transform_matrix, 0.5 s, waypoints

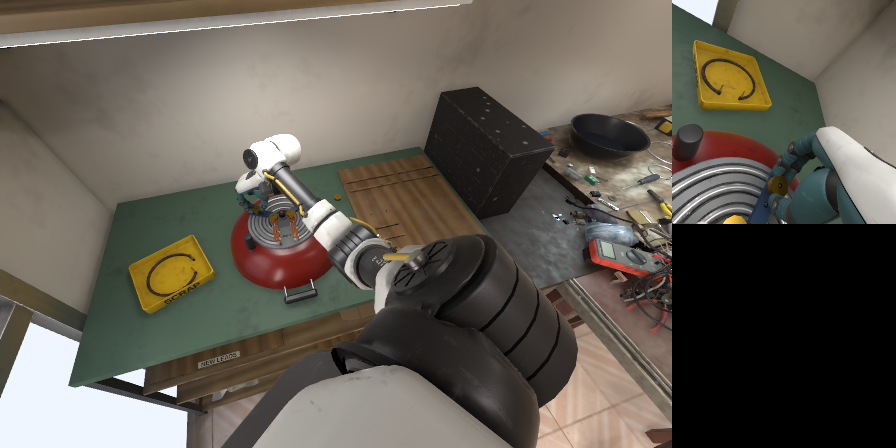R 563 -344 131, 0 -1 -100, 85 53 -1, 17, tips 14 31 124, 24 61 126, 6 63 125, -10 40 61, -21 40 54. Base. Head -51 51. Camera 40 -64 732, 40 -49 -78, -78 -63 0
matrix: -0.527 0.850 -0.005 0.563 0.850 0.527 -0.005 -0.344 -0.002 -0.007 -1.000 0.131; gripper: 0.017; thumb: 0.014 0.031 0.124; index: 0.024 0.061 0.126; middle: 0.006 0.063 0.125; ring: -0.010 0.040 0.061; little: -0.021 0.040 0.054
base: 0.000 0.000 0.000
head: -0.890 0.888

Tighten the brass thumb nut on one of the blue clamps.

matrix: 0.486 0.874 -0.006 0.564 0.874 -0.486 -0.001 -0.343 -0.004 -0.005 -1.000 0.131; gripper: 0.001; thumb: 0.017 0.044 0.120; index: 0.023 0.055 0.123; middle: 0.005 0.056 0.122; ring: -0.010 0.041 0.057; little: -0.022 0.042 0.051
